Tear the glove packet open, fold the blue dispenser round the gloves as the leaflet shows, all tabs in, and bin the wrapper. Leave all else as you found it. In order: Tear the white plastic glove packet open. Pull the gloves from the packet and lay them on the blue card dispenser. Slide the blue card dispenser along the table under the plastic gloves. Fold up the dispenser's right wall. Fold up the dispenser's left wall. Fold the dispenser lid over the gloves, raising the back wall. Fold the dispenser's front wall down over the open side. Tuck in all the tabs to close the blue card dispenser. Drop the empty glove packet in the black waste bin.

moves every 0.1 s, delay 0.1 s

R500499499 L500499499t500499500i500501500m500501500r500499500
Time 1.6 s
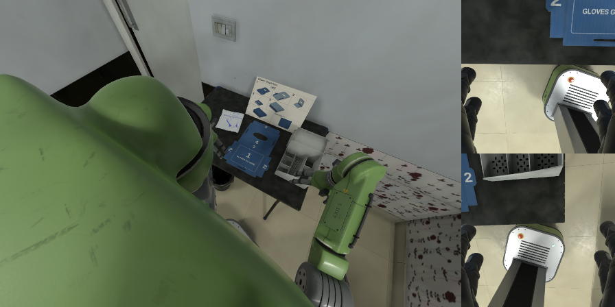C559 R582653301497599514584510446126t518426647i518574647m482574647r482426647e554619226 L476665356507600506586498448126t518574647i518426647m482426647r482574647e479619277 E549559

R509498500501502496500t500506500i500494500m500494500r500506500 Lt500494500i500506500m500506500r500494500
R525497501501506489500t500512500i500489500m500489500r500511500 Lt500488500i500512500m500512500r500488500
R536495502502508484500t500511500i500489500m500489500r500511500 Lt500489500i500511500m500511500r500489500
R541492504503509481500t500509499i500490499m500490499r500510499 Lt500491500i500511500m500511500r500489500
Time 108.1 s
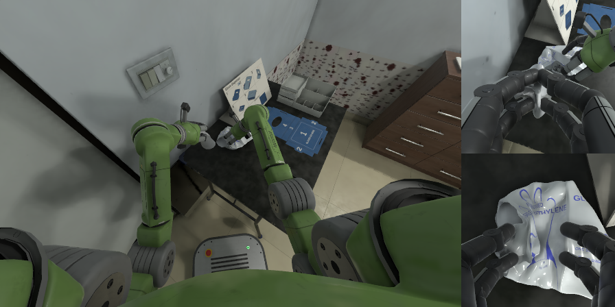C556 R504655380466588534570500571047t518469646i518531646m482531647r482469646e542604284 L472611352525566571595500468000t518504647i518495648m482490648r482508648e452618248 E493556

Rm500499500
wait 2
R501489498
R503473497e500500501 Le500499501
R504464495
R504462495
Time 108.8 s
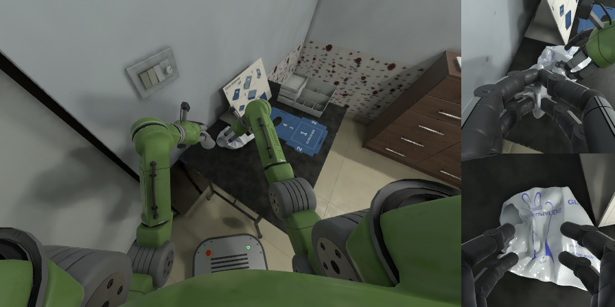C556 R505646380466588535571499571047t518469646i518531647m482531646r482469646e542603283 L472610352525566571595500468000t518504647i518495648m482490648r482508648e452617248 E493556

R510462498500501501500
R519465503501502501500
R529473510503504502500
R538484516505505504500
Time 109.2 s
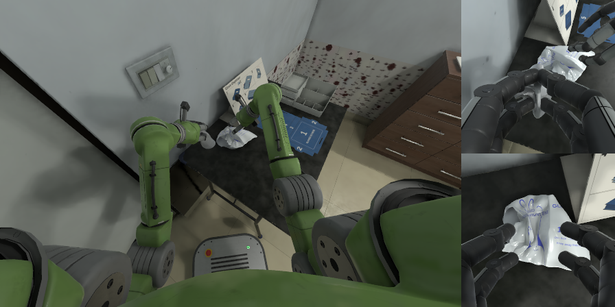C556 R511631381466586537572499569047t518469646i518531647m482531646r482469646e543598284 L472610352525566571595500468000t518504647i518495648m482490648r482508648e452617248 E493556

R544492520505506504500
R546494521506506504500
R545495521506506504500
R545496521506507504500
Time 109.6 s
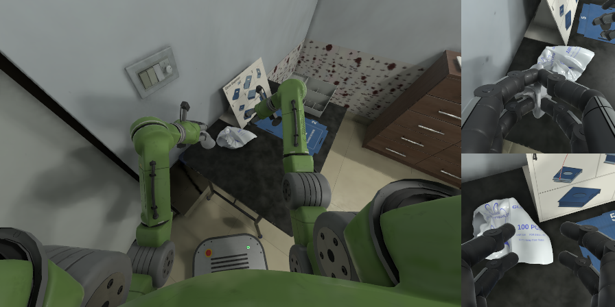C556 R530627390464581546578499563047t518469646i518531647m482531646r482469646e549598286 L472610352525566571595500468000t518504647i518495648m482490648r482508648e452617248 E493556

R544496520506507504500
R544495520506507503500
R544495521506507503500
R544495521507507504500
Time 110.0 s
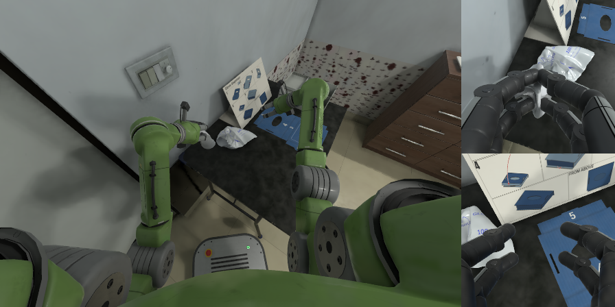C556 R550625400464574556584499554047t518469646i518531647m482531646r482469646e556598291 L472610352525566571595500468000t518504647i518495648m482490648r482508648e452617248 E493556

R544495521507507504500
R544495520506506504500
R532496514505505503500
R514498506
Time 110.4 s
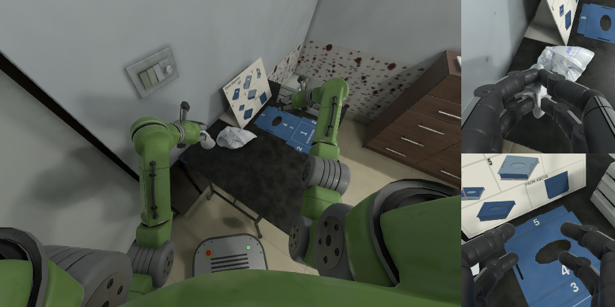C556 R569623409465567566588501547047t518469646i518531647m482531646r482469646e565597296 L472610352525566571595500468000t518504647i518495648m482490648r482508648e452617248 E493556

hold
hold
hold
hold
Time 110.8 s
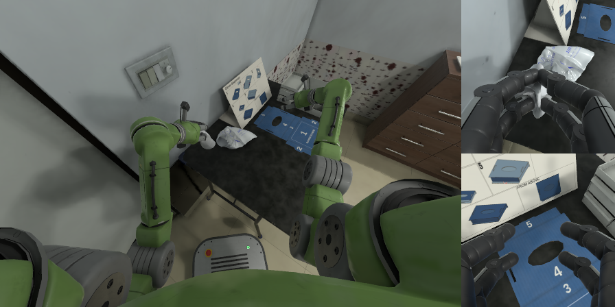C556 R571623410466566567589500545047t518469646i518531647m482531646r482469646e566597297 L472610352525566571595500468000t518504647i518495648m482490648r482508648e452617248 E493556

hold
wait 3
B498499501
B493495503
B485490507
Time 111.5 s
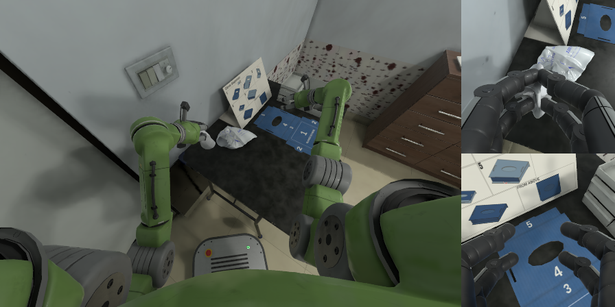C556 R571623410466566567589500545047t518469646i518531647m482531646r482469646e566597297 L472610352525566571595500468000t518504647i518495648m482490648r482508648e452617248 E493556

B477484511
B469478514
B463473517
B457469520
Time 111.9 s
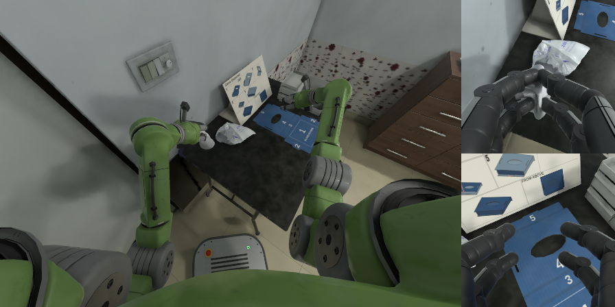C556 R571623410466566567589500545047t518469646i518531647m482531646r482469646e567597296 L473610351525566571595499468000t518504647i518495648m482490648r482508648e453617246 E493556

Lr500461474 B453466522
B449464524
B447462525
B445461526
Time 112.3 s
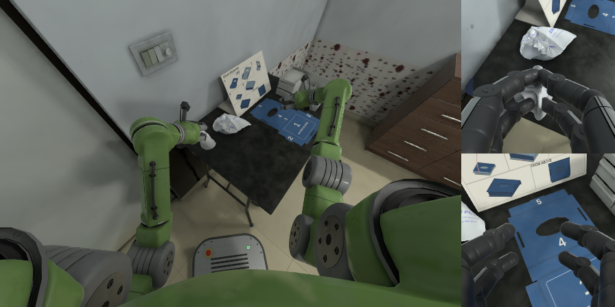C556 R571623410466566567589500545047t518469646i518531647m482531646r482469646e568597295 L472610352525566571595500468000t518504647i518495648m482490648r482508648e454617244 E493556

B446461526
B448462525
B450464523
B454467521
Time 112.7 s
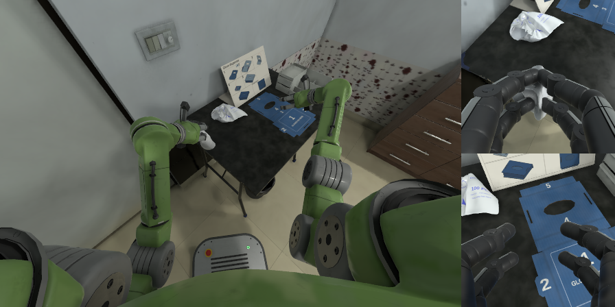C556 R571623411466566567589500545047t518469646i518531647m482531646r482469646e566597298 L472610352525566571595500468000t518504647i518495648m482490648r482508648e451617248 E493556

B459471519
B465475517
B472480514
B479486510
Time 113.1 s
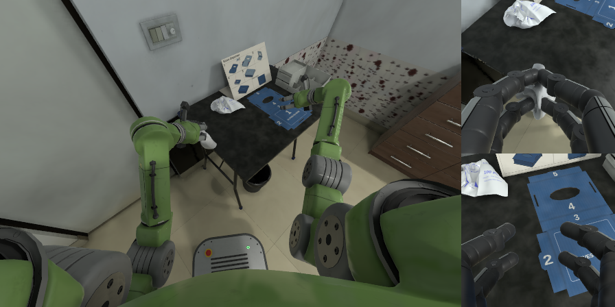C556 R571623411466566567589500545047t518469646i518531647m482531646r482469646e565597298 L472610352525566571595500468000t518504647i518495648m482490649r482508648e451618249 E493556

B487492506
hold
Lm500541473 B499496503
B498489506
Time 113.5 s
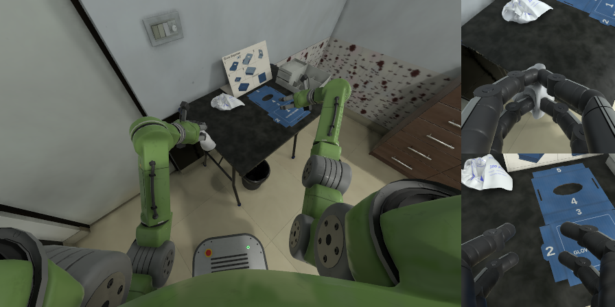C556 R570623411466566567589500545047t518469646i518531647m482531646r482469646e565597298 L472609352525565571595500468000t518504647i518495648m482490649r482508648e451618249 E493556

B495481511
L505497496500500501500 B493474515
L505497496 B491468518
B490461522
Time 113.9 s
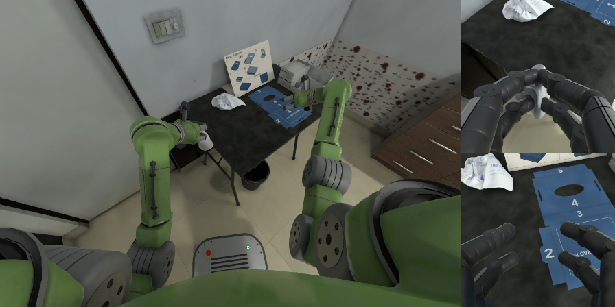C556 R572623410466566567589500545047t518469646i518531647m482531646r482469646e567597296 L473610351525566571595500468000t518504647i518495648m482490649r482508648e453617247 E493556

B489456526
B488451529
B487447532
B486443534
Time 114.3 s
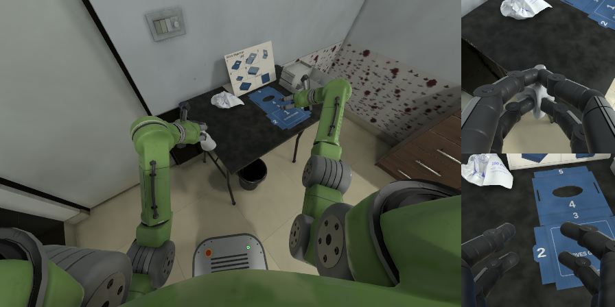C556 R571623410466566567589500545047t518469646i518531647m482531646r482469646e567597297 L472610352525566571595500468000t518504647i518495648m482490649r482508648e452617248 E493556

B485439535
B485437536
B485436538
L500500500 B484436538
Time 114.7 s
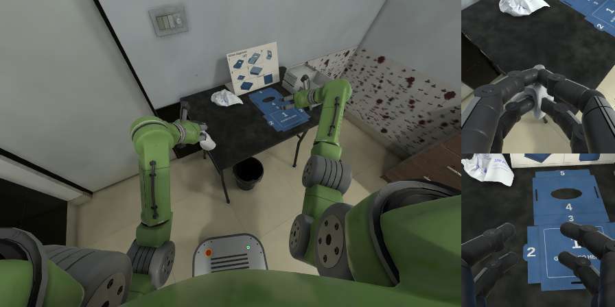C556 R571623410466566567589500545047t518469646i518531647m482531646r482469646e567597298 L472610352525566571595500468000t518504647i518495648m482489649r482508648e452617248 E493556

B484436538
B485437537
B485439535
B486442534
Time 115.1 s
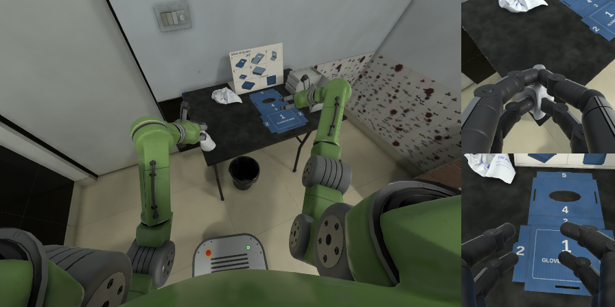C556 R571623411466566567589500545047t518469646i518531647m482531646r482469646e566597298 L472610352524566571595500468000t518504647i518495648m482489649r482508648e451617248 E493556

B487446532
B488450530
B488455526
B490461523
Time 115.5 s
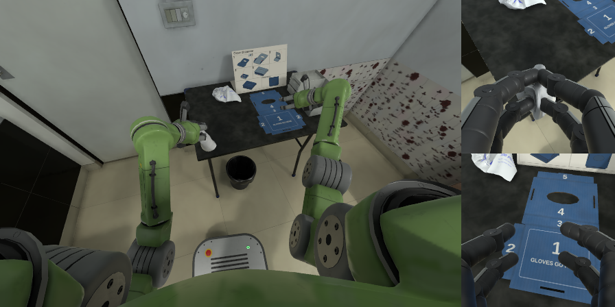C556 R571623411466566567589500545047t518469646i518531647m482531646r482469646e566597297 L472610352524566571595500468000t518504647i518495648m482489649r482507647e451617248 E493556

B492467520
B493474516
B494480511
B497488507
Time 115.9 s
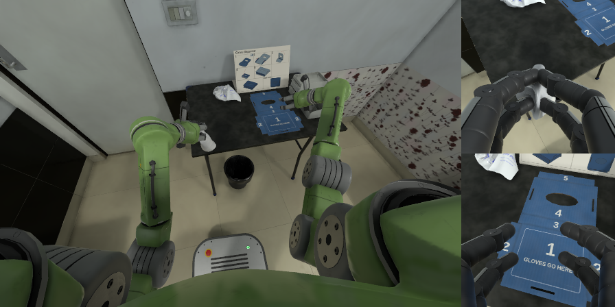C556 R570623410466566567589500545047t518469646i518531647m482531646r482469646e565597297 L472610352524566571595500468000t518504647i518495648m482489649r482507647e451617248 E493556

B499495503
hold
hold
hold
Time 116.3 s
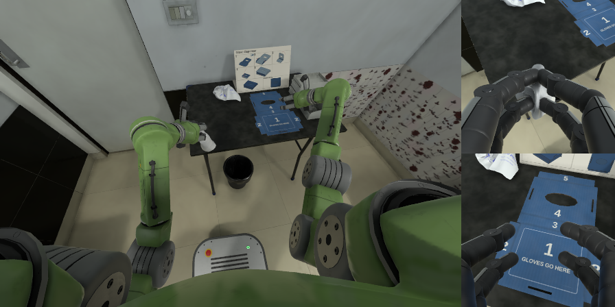C556 R571623410466566567589500545047t518469646i518531647m482531646r482469646e566597297 L472610352524566571595500468000t518504647i518495648m482489649r482507647e451617248 E493556

hold
hold
hold
hold
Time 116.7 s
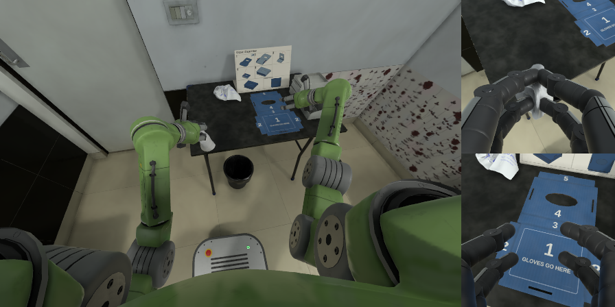C556 R571623410466566567589500545047t518469646i518531647m482531646r482469646e566597297 L472610352524566571595500468000t518504647i518495648m482489649r482507647e451617248 E493556

hold
hold
hold
hold
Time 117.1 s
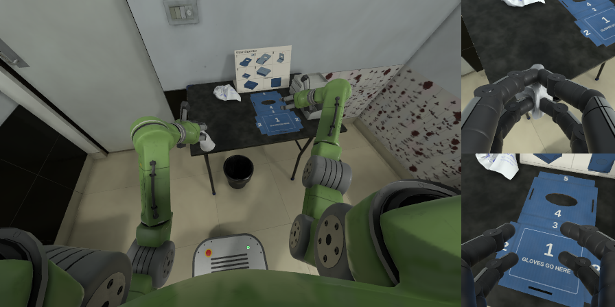C556 R571623410466566567589500545047t518469646i518531647m482531646r482469646e566597297 L472610352524566571595500468000t518504647i518495648m482489649r482507647e452617248 E493556

hold
hold
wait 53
R501517505e501500505 Le500495497
R504534512500499500500e503505510 Le500494497
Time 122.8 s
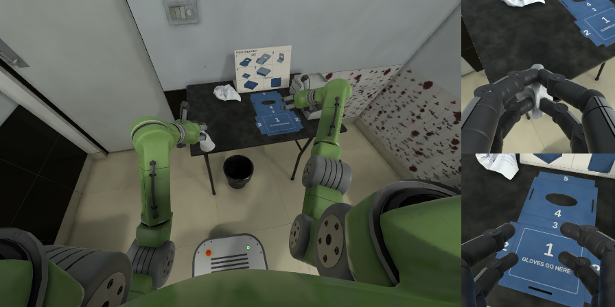C556 R571624411466566567589500545047t518469646i518531647m482531646r482469646e566597297 L472610352524566571595500468000t518504647i518495648m482489649r482507647e452618248 E493556

R505541514
R505541514
R505540514
R505540513
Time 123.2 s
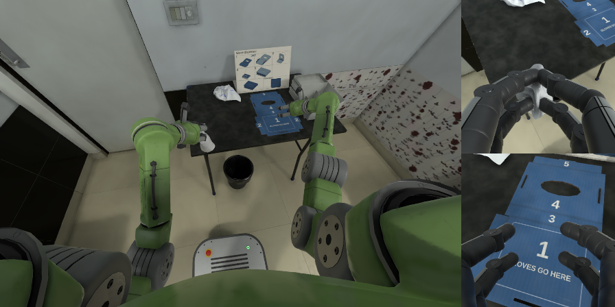C556 R573643417465566566589501546047t518469646i518531647m482531646r482469646e568601302 L472611352524566571595500468000t518504647i518495648m482489649r482507647e451617247 E493556

R504535511501500499500
R503530508
R502522504
R501515499500500500500
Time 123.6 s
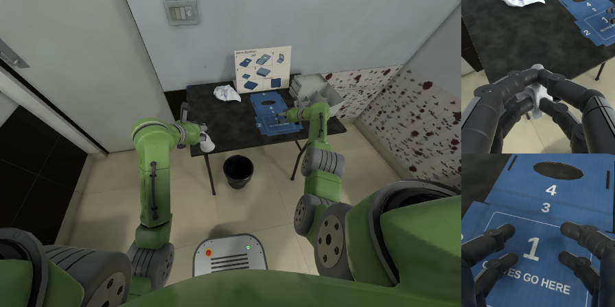C556 R575658422465566566588500547047t518469646i518531647m482531646r482469646e570603308 L472611352524566571595500468000t518504647i518495648m482489649r482507647e451617247 E493556

R499510493
R499507488499500499500
R498507479498500498500
R498507473497500498500
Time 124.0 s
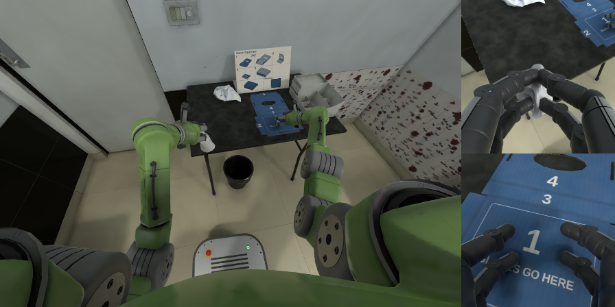C556 R575661420465566566588499547047t518469646i518531647m482531646r482470646e571605308 L472611352524566571595500468000t518504647i518495648m482489649r482507647e452617247 E493556

R498507470496500499500
R497507471495499499500r500498501 L499500501
R495507470495499499500r500497501 L493502508500501500500
R492507469496500499500 L486505516500502500500
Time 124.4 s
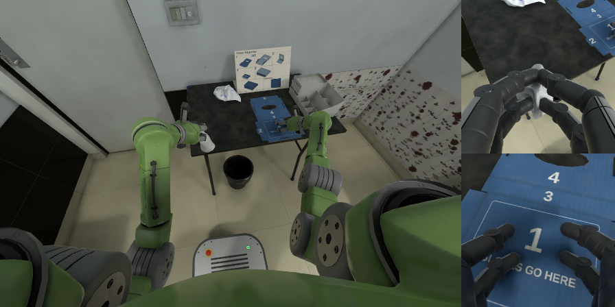C556 R574661408467570564588499547047t518469646i518531647m482532646r482471646e568609298 L472611353525566571594500467000t518504647i518495648m482489649r482507647e452617247 E493556

R485507471495500498500r500496502 L484506519499502500500
R477507475495499498500r500495502 L484506519499502501500
R469507481495499499500 L484505520500502501500
R463507486495499499500m500497500r500492502 L484505520500502500500
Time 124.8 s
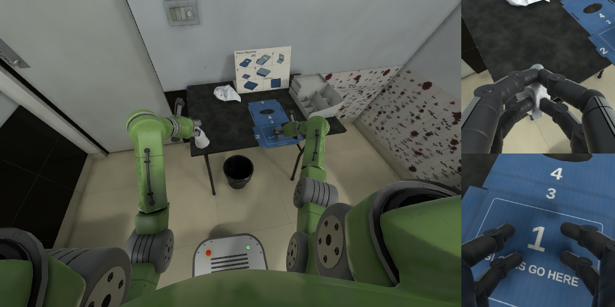C556 R567661397469573560588499547047t518469646i518531647m482532646r482474646e562612288 L465614361527567569593500464000t518504647i518495648m482489649r482507647e451616254 E493556

R461507489496499499500r500490502 L484506519500502500500
R460507490496499499500 L484506519
R460507491496499499500r500489502 L484506519500501500500
R460507491496499499500r500488502 L483506519499502500500
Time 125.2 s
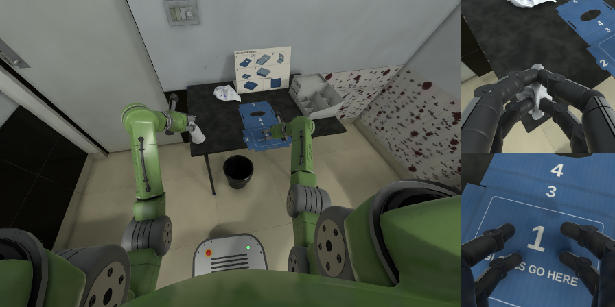C556 R551661394471577557588499547047t518469646i518531647m482532646r482473646e556612283 L458617370529568568592500461000t518504647i518495648m482489649r482507647e448615262 E493556

R460507490r500488502 L484505519500502501500
R461507490m500498501r500487503 L484506519500502501500
R461507490m500498501 L485506519500502500500
R461507490r500487503 L484506519500502500500
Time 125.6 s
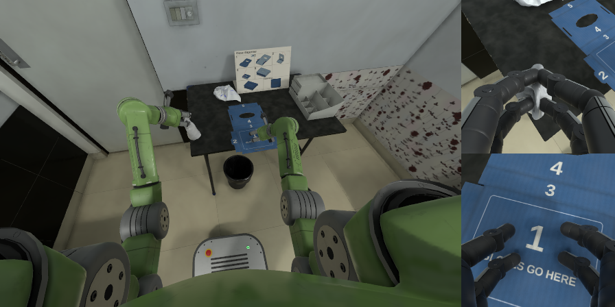C556 R535661390471579555588499548047t518469646i518531647m482530647r482471646e551612279 L451620379531569566591500458000t518504647i518495648m482489649r482507647e445613270 E493556

R461508490500499501500m500499500 L484506519500502501500
R461508490r500488502 L484506519500502501500
R461508489501499501500m500501500 L485506519
R461508489502499501500r500488501 L485505518500501500500
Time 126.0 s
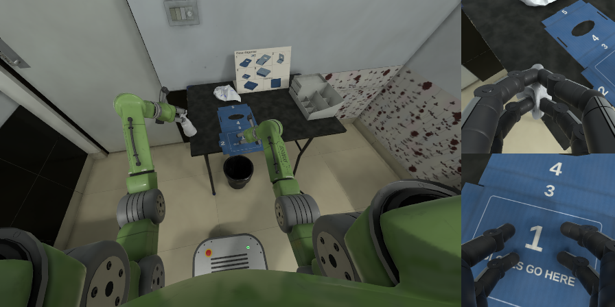C556 R519661387470578555588500548047t518469646i518531647m482529647r482470647e547612276 L444623388533569564589500455000t518504647i518495648m482489649r482508647e441610278 E493556

R461508489502500501500r500487501 L491502511
R462508490501500501500m500502500
R462507489501499501500
R461507489502499501500r500489502
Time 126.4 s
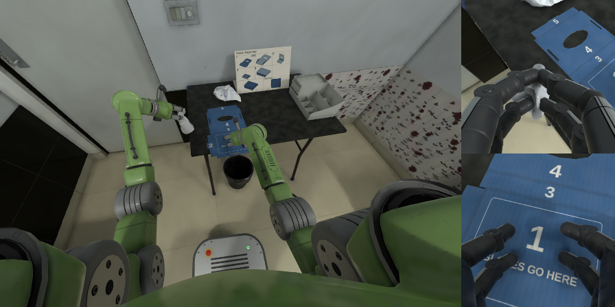C556 R502661384469575558588500548047t518469646i518531647m482531647r482468646e543613273 L441624392533569564589500454000t518504647i518495648m482489649r482508647e439608283 E493556

R462507490502500502500
R462507490502500502500
R462507489502499501500r500491502
R462507489r500492501
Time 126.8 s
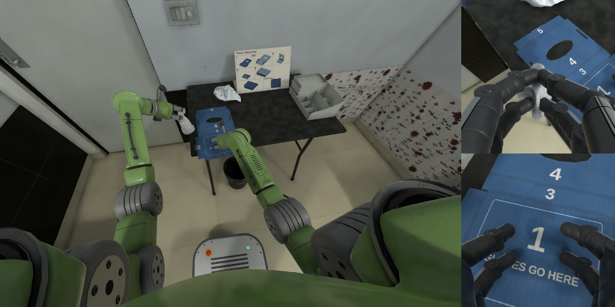C556 R486661380466572560587500548047t518469646i518531647m482532647r482466647e540614272 L441624392533569564589500454000t518504647i518495648m482489649r482507647e439609283 E493556

R465507491501499501500r500493501
R469507492502500501500m500499500r500493502
R473507492r500494501
R478507493501499500500
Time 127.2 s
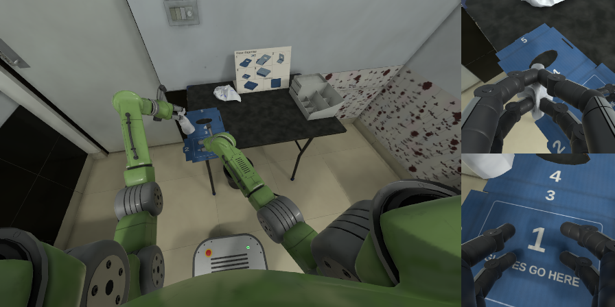C556 R471661377465570562587500549047t518469646i518531647m482532647r482467647e535614273 L441624392533569564589500454000t518504647i518495648m482489649r482507647e439609283 E493556

R487507495m500498500r500494501
R496507497500500500500r500494502
hold
Rm500497500r500495502
hold
